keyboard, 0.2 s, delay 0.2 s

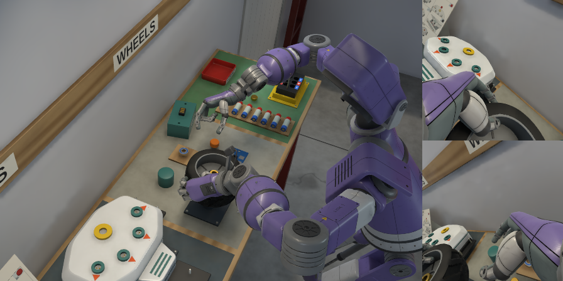R 69 1089 1162, -20 57 -80, -97 0 24, 33, tips 15 14 125, 15 80 125, 6 44 74, -10 40 67. L 23 1104 957, -21 61 76, 87 -24 43, 23, tips 12 -29 123, 22 -64 125, 4 -70 126, -12 -72 122. Base. Camera 2149, 5 70 71, 100 -7 0

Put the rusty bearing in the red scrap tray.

R> d12 f26 s27 L> d10 r1 s47 x15 thumb 2 0 -1 index 1 -2 1
